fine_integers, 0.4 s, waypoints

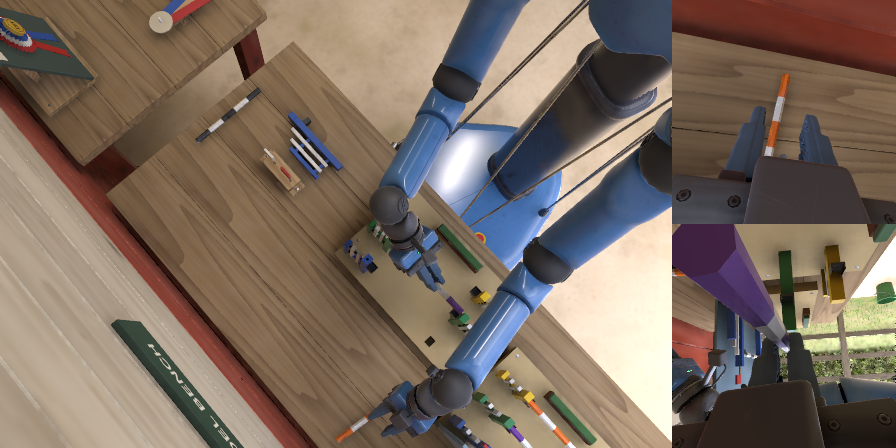R 416 210 198, -16 74 -65, -95 -29 -9, 12. L 644 423 137, 65 9 -76, 22 -97 8, 34. Base. Camera 658 224 1506, -8 -16 -98, -90 44 0
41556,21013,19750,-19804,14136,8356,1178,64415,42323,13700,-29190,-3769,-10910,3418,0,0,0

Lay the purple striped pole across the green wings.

41305,21521,18512,-19532,14947,9076,0,64391,42301,13736,-29188,-3765,-10919,3418,-3,1,2
